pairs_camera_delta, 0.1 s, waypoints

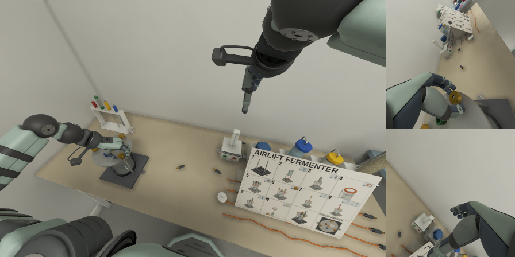R 135 -80 355, 0 68 73, 27 -70 66, 81, tips 13 -10 103, 18 89 104, 3 90 105, -11 90 102. L -314 117 601, -1 68 73, -93 27 -26, 34, tips 13 -16 104, 20 -62 105, 5 -62 105, -8 -34 55. Base. Camera 718, 0 -68 -73

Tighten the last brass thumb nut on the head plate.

R: position x=+1 y=+0 z=+0 rotation rx=+0.1 ry=+0.0 rz=+0.0 | L: position x=+1 y=-1 z=+0 rotation rx=-0.1 ry=-11.0 rz=-12.0 grip=+1 thumb thumb_x=+0 thumb_y=+0 thumb_z=+0 middle middle_x=+0 middle_y=+0 middle_z=+0 ring ring_x=+0 ring_y=+0 ring_z=-1 | base forward=+1 left=+1 turn_left=+0.0
